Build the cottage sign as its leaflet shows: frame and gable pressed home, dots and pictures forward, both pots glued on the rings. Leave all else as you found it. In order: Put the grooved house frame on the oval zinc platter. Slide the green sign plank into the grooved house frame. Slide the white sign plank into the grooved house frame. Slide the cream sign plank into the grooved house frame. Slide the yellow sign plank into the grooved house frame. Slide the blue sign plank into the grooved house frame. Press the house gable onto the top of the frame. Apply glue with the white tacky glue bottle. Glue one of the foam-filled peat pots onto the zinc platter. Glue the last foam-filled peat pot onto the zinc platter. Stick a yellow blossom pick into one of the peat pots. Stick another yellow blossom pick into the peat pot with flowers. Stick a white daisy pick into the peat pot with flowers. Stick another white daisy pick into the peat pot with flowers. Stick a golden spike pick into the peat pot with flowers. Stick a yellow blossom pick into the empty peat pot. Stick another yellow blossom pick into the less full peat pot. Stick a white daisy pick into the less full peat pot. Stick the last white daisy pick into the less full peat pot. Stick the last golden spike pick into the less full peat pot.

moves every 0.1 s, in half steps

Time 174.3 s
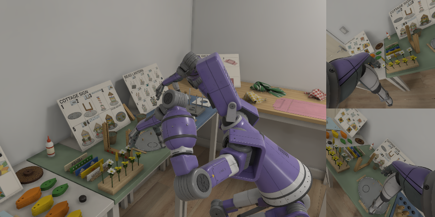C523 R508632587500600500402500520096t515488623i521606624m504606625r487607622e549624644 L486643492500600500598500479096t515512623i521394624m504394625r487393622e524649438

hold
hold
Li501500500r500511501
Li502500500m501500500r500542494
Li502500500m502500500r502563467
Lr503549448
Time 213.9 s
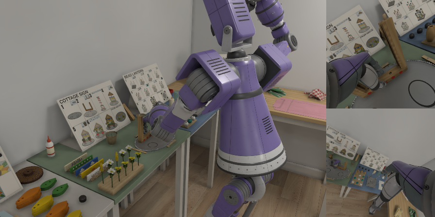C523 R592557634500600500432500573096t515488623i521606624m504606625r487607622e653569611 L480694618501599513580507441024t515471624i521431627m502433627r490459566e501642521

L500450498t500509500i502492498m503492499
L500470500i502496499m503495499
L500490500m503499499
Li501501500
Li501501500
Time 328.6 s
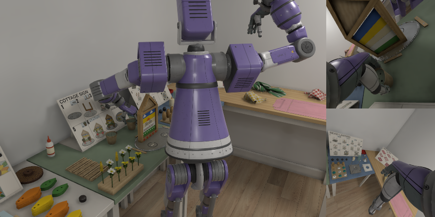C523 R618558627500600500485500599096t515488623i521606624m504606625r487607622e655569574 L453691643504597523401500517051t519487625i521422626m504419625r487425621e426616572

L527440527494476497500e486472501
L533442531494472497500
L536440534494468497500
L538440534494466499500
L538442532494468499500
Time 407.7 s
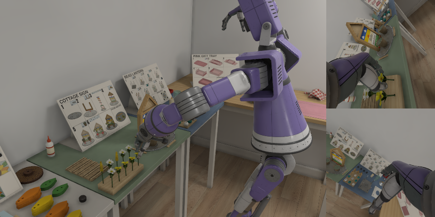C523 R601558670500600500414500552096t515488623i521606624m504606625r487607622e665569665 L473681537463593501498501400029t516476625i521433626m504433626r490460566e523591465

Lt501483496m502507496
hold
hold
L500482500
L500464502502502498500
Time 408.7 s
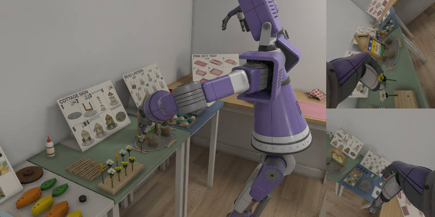C523 R601557670500600500414500552096t515488623i521606624m504606625r487607622e665569665 L476664551467594506488502401028t516475625i521432626m505432625r490460566e521586467

L522450590503518492500e469486548
L524462594503518490500e468494556
L524470598505516491500e468498564
L525482600505516491500e469504570
L524494598505516493500e472512575
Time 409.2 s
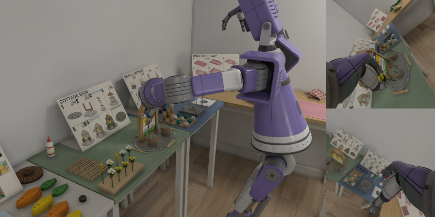C523 R601558670500600500414500552096t515488623i521606624m504606625r487607622e665569665 L483656577477596514473507404028t516475625i521432626m505432625r490460566e513584483

L527504602505518493500e476520581
L525510602505518493500e481526586
L525520600505516491500e487534588
L524524598505516493500
L524526596507516493500
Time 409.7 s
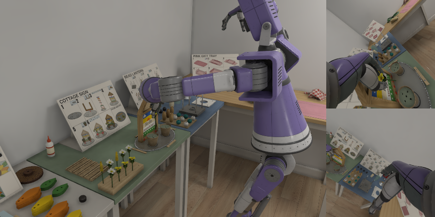C523 R601558670500600500414500552096t515488623i521606624m504606625r487607622e665569665 L490660605487597521458514410028t516475625i521432626m505432625r490460566e508592506

L524530590507514493500
L520528576506512495500
L516522559504510498500
L507510531
hold
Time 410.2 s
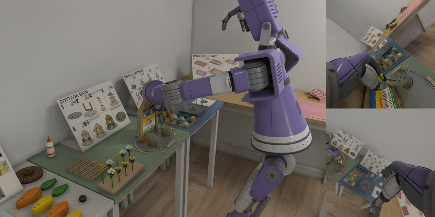C523 R601558671500600500414500552096t515488623i521606624m504606625r487607622e665569665 L495666621493596525452519415028t516475625i521432626m505432625r490460566e511602525

hold
hold
hold
L502500498498502498500
L504500496496504496500e499490508
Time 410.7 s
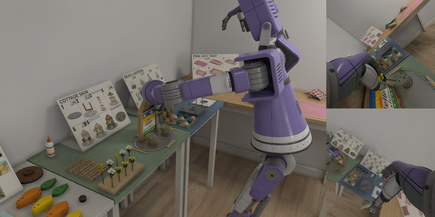C523 R601558670500600500414500552096t515488623i521606624m504606625r487607622e665569665 L495666620494597525451518415028t516475625i521432626m505432625r490460566e511602525

L502500496496502496500
hold
hold
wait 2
L502504500
L502506500
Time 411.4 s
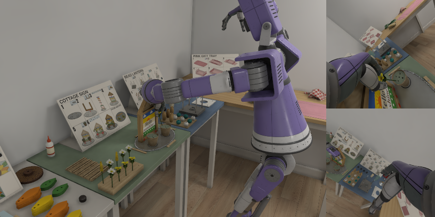C523 R601558670500600500414500552096t515488623i521606624m504606625r487607622e665569665 L495666620495597523451518415028t516475625i521432626m505432625r490460566e511601526

L502508500
L502508502
L504510502
L502510500
L502508500
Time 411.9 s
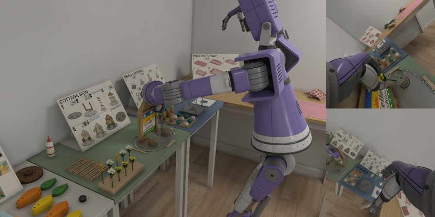C523 R601558670500600500414500552096t515488623i521606624m504606625r487607622e665569665 L496668620495597523451518415028t516475625i521432626m505432625r490460566e512603526

L502508500
L502508502
L502508502
L502510502
L502510500
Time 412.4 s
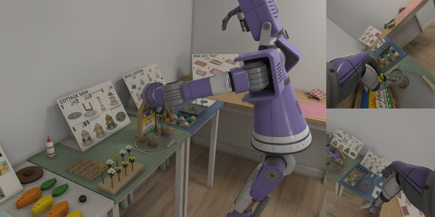C523 R601558670500600500414500552096t515488623i521606624m504606625r487607622e665569665 L496671620495597523451518415028t516475625i521432626m505432625r490460566e512604527

L502510500
L502508502
L502508502
L502510502
L504510500
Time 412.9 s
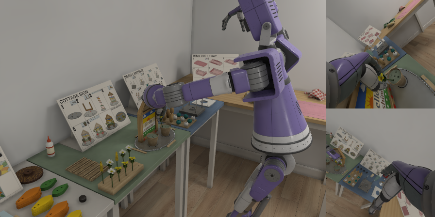C523 R601558670500600500414500552096t515488623i521606624m504606625r487607622e665569665 L497673621495597523451518415028t516475625i521432626m505432625r490460566e513606527

L504510500
hold
hold
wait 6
Lt499499500i500501500m499501501
Lt499500500i500501500m500501500
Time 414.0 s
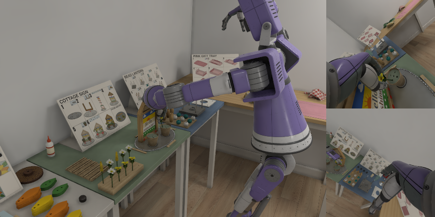C523 R601558670500600500414500552096t515488623i521606624m504606625r487607622e665569665 L497674620495597523451518415029t516475625i521432626m505431625r490460566e513606527

Lt500501500i500499500m500499500
Li500499500
Lt501501500i500498500m500498500
L498496500t501502500i500497500m500497500
L495480494t500507500i500494500m501493500
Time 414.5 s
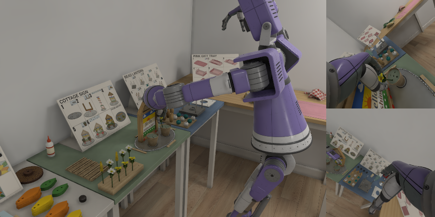C523 R601558670500600500414500552096t515488623i521606624m504606625r487607622e665569665 L497674620495597523451518415034t516478625i521430626m505429626r490460566e513606527

L492462483t499505500i501494500
L497468452t499503499i502496499m501498499
L502480421500498500500
L506488401i502500500m501501500e489476399
L507488393
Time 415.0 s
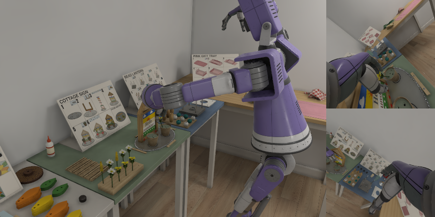C523 R601557670500600500414500552096t515488623i521606624m504606625r487607622e665569665 L497667605494597523452517414043t515483624i523424625m506424625r490460566e510600510

L498490390496496500500
L487494391494492501500
L473496394494486501500e517478414
L463498393494484501500e520478420
L457496400492482501500e523480429
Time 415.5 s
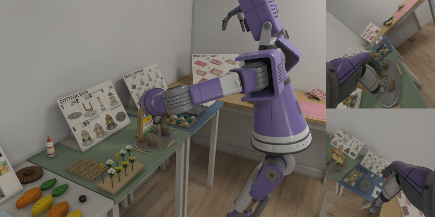C523 R601558670500600500414500552096t515488623i521606624m504606625r487607622e665569665 L492665575490598519460514409043t515482624i524424626m507424625r490460566e513594484

L451500401490478501500e524482437
L448498405492478503500e524482445
L444502403492476503500
L442502406492476505500
L444508407490476505500
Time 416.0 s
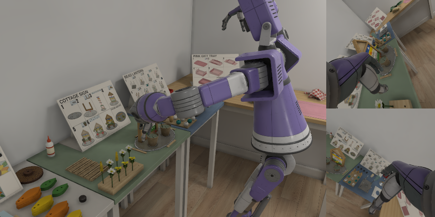C523 R601557670500600500414500552096t515488623i521606624m504606625r487607622e665569665 L478665548485598509480506402043t515482624i524424626m507424625r490460566e520591469

L444518409491476507500
L449528415493478507500
L461544434494484505500
L476552458496490504500e497512506
L488536481498494502500
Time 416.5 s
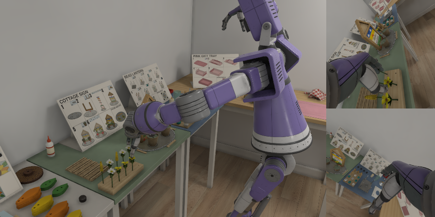C523 R601557670500600500414500552096t515488623i521606624m504606625r487607622e665569665 L466675528480598500497500400043t515482624i524424626m507424625r490460566e524593465

L496510496
hold
L500500500
L500502500
L504508498
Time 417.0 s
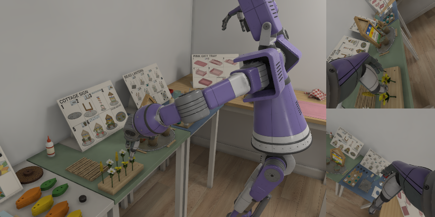C523 R601558670500600500414500552096t515488623i521606624m504606625r487607622e665569665 L465677527479598500498499400043t515482624i524424626m507424625r490460566e523593465

L506516495
L506520495
L504522498
L500514500
hold
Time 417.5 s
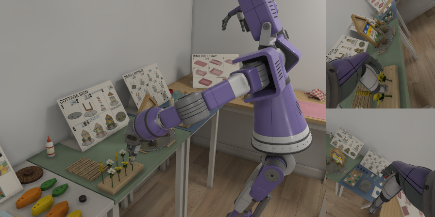C523 R601558670500600500414500552096t515488623i521606624m504606625r487607622e665569665 L466681527479598500498499400043t515482624i524424626m507424625r490460566e523595466

L500500500
hold
Lt501493500i497507500m497507500
Lt501491500i497509500m497508500
hold
Lm500503500
Lt500495500i500504499m500504500
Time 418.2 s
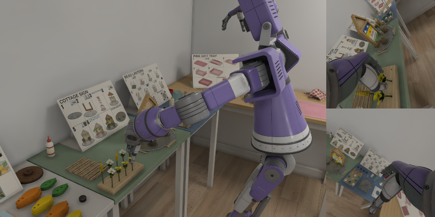C523 R601558670500600500414500552096t515488623i521606624m504606625r487607622e665569665 L466681527479598500498499400031t516477625i521431626m504431626r490460566e523595466

Lt500492499i500506498m501505499
Lt500490499i500507498m501506499
Lt500488498i500507498m501507498
Lt501486497i500507498m500507497
Lt501484496i499508498m500507496
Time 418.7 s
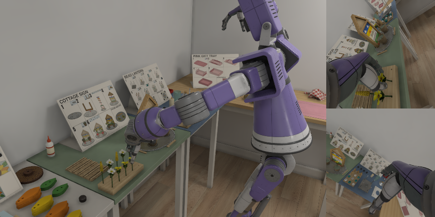C523 R601558670500600500414500552096t515488623i521606624m504606625r487607622e665569665 L466681527479598500498499400029t516476625i522432625m504432626r490460566e523595466

hold
hold
L500480500t499498499i500501500m500501500
L502462504t499497499m500502501
L510454521500502502500t499495498i500502500
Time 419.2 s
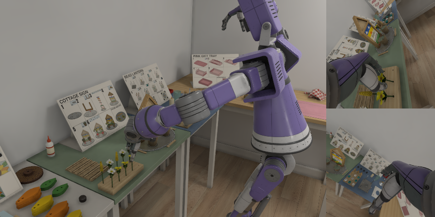C523 R601557670500600500414500552096t515488623i521606624m504606625r487607622e665569665 L466677527479598500498499400030t515476625i521432626m504431626r490460566e524593464

L522460542500504504500t499492498i500503500m500504500
L533462567500506504500t500490497i500504499m500506498
L543460588499506506500t500489498i500505499m500507497e486480516
L548464597499508506500e479480526
L548468597499508506500e475484535
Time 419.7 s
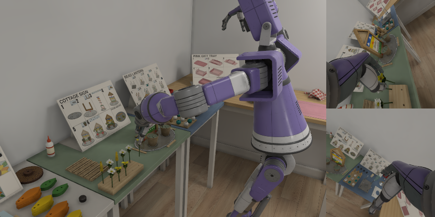C523 R601557670500600500414500552096t515488623i521606624m504606625r487607622e665569665 L476666546474597500493498400029t514476624i521432626m504432626r490460566e522588467

L548476597499506506500
L551480603499506506500
L551490599499506506500
L549492599499506506500
L551494599499508506500e470506578
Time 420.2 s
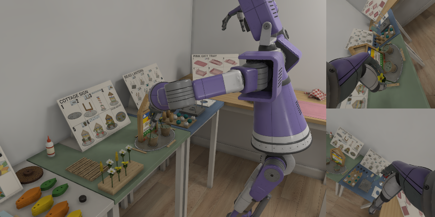C523 R601558670500600500414500552096t515488623i521606624m504606625r487607622e665569665 L489662573468595500487496401029t514476624i521432626m504432626r490460566e513588482

L551496601499508506500e473508585
L551500601499506506500e477514591
L551500601499506506500
L551502599497508506500
L551500599499508508500
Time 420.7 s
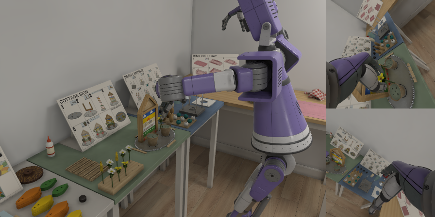C523 R601557670500600500414500552096t515488623i521606624m504606625r487607622e665569665 L502661601463593500480492402029t514476624i521432626m504432626r490460566e508591507

L551504599499506508500
L548508597497506506500e513510605
L543514588497508506500e518510597
L533518567499506506500e522514572
L520516534e514512537
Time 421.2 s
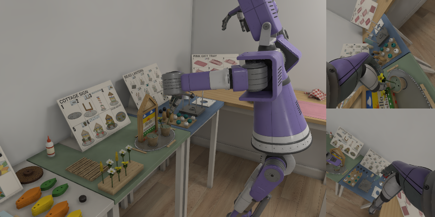C523 R601558671500600500414500552096t515488623i521606624m504606625r487607622e665569665 L514664625457590500475488404029t514476624i521432626m504432626r490460566e511595532

L507506511502502502500
hold
hold
hold
hold
hold
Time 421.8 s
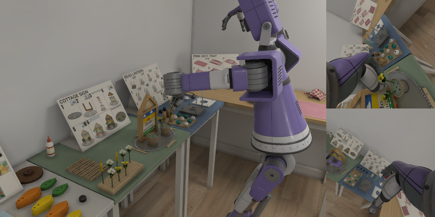C523 R601558670500600500414500552096t515488623i521606624m504606625r487607622e665569665 L515665626457590501475489404029t514476624i521432626m504432626r490460566e512596534

L500504498
L500508500498498500500
L500510500
L500508500
L500508500
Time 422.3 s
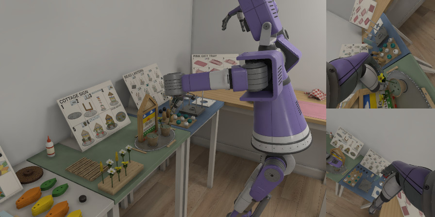C523 R601558670500600500414500552096t515488623i521606624m504606625r487607622e665569665 L515667626457590500475488404029t514476624i521432626m504432626r490460566e512597534

L500508500
L498510500
L498510500
L498508500
L498506500
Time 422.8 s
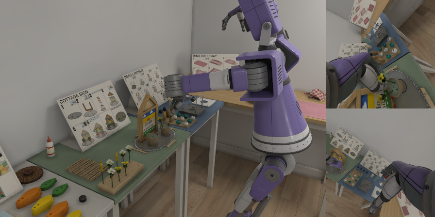C523 R601558670500600500414500552096t515488623i521606624m504606625r487607622e665569665 L515669626457590500475488404029t514476624i521432626m504432626r490460566e513598535

L498508498
L498510498
L498510500
L498510500
L498510500
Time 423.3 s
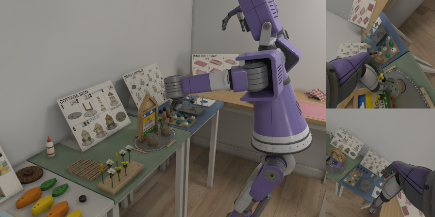C523 R601558670500600500414500552096t515488623i521606624m504606625r487607622e665569665 L514672626457590500475488404029t514476624i521432626m504432626r490460566e513600535

L498510498
L498508498
L498510498
L498510500
L498508500
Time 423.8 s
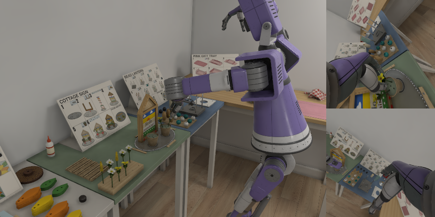C523 R601558670500600500414500552096t515488623i521606624m504606625r487607622e665569665 L513674626457590500475488404029t514476624i521432626m504432626r490460566e514601535

hold
hold
hold
Lt500499500i500501500m500501500
Lt499500500i500501500m500501500
Lt500501500i500499500m500499500
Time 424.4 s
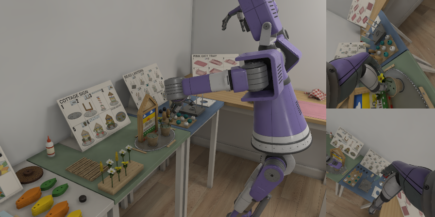C523 R601558670500600500414500552096t515488623i521606624m504606625r487607622e665569665 L513675626457590500475488404031t514477625i521432626m504431626r490460566e514602534

Lt500501500i500498500m500498500
Lt500501500i500497500m500497500
L500496502500500498500t500502500i500497500m500497500
L506474501t501505500i500494500m501494500
L508450501502496500500t501504500i501495500m502496500
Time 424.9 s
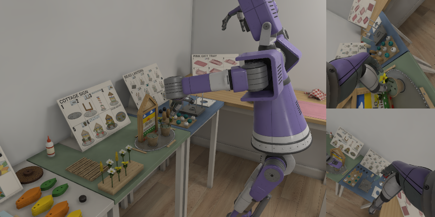C523 R601558670500600500414500552096t515488623i521606624m504606625r487607622e665569665 L514671626457590500476489404040t514481625i522426626m504425626r490460566e513600534

L504442498504490498500i502497500m502497499
L493448487504486496500e488472481
L472460459505478493500e483478454
L453472433507472491500e480488426
L445486417507470491500e485496413
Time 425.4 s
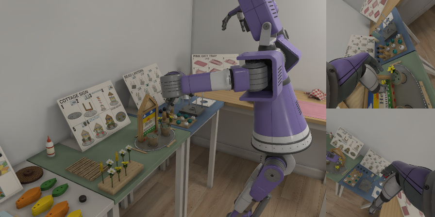C523 R601558670500600500414500552096t515488623i521606624m504606625r487607622e665569665 L507660615463593497494495400043t515482625i523424626m506424625r490460566e509595524

L440492412507470491500
L440496412505472493500
L440500412503472494500
L441500414505472493500m501501500
L438502410505472493500e510492421
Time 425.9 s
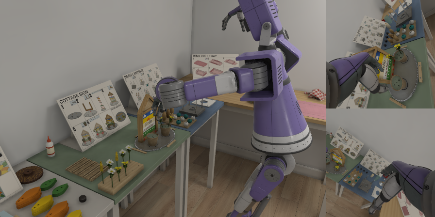C523 R601558670500600500414500552096t515488623i521606624m504606625r487607622e665569665 L491659591470595494521500402043t515482625i523424626m506424625r490460566e509595500

L440506412503472494500e513490428
L439510414503470494500e515494436
L440514412503470494500e518496440
L440520412502470496500
L441524414502470496500
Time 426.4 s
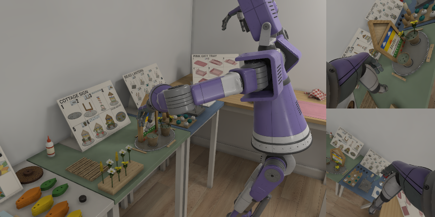C523 R601558670500600500414500552096t515488623i521606624m504606625r487607622e665569665 L476663567478597489547501412043t515482625i523424626m507425625r490460566e514593482

L443526415502472496500
L443530414502470496500
L446532421502472496500
L455530434500476496500
L469524455500484498500e503498494
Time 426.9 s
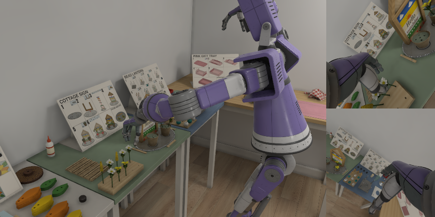C523 R601557670500600500414500552096t515488623i521606624m504606625r487607622e665569665 L462671546485598486567500426043t515482625i523424626m507425625r490460566e518595474

L483514474
L495502492500498500500
hold
hold
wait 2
L500518504498500502500
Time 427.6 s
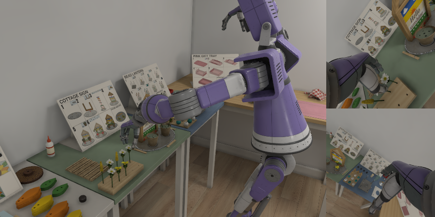C523 R601558670500600500414500552096t515488623i521606624m504606625r487607622e665569665 L461672544486598486569499427043t515482625i523424626m507425625r490460566e518594473

L500534504
L500526502498500500500
hold
L500500500
hold
Lt501492500i498507500m497507500
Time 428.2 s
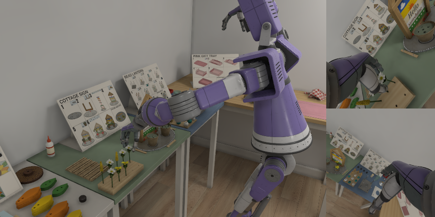C523 R601557670500600500414500552096t515488623i521606624m504606625r487607622e665569665 L461677545485598484569499427043t515482625i523424626m507425625r490460566e518597475

Li498508500m497508500
Lt501493500
hold
Lt501495500i499503499m500504500
Lt501492498i499505498m501505499
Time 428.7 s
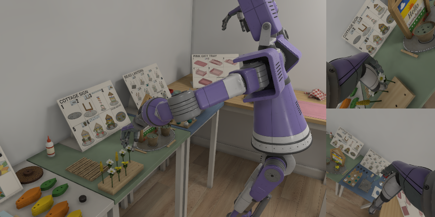C523 R601558670500600500414500552096t515488623i521606624m504606625r487607622e665569665 L461677545485598484569499427030t516476625i521431626m504431626r490460566e518597475

Lt501490498i498505498m501506499
Lt501488497i499505498m501506498
Lt501487496i499506498m500506497
Lt500485496i500506499
hold
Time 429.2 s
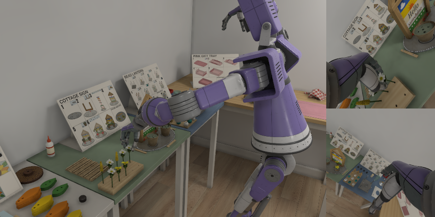C523 R601558670500600500414500552096t515488623i521606624m504606625r487607622e665569665 L461677545485598484569499427028t517475624i520432625m504432625r490460566e518597475

hold
L500482502
L502462502
L521454506500506500500
L544458514498512498500
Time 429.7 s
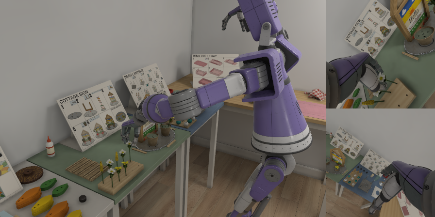C523 R601557670500600500414500552096t515488623i521606624m504606625r487607622e665569665 L463670545485598485567499426028t516475624i520432625m504432625r490460566e518594473

L567456521496518496500
L585454525494522497500
L594454530494524497500
L596456534494526497500
L593460547495528494500e491484511
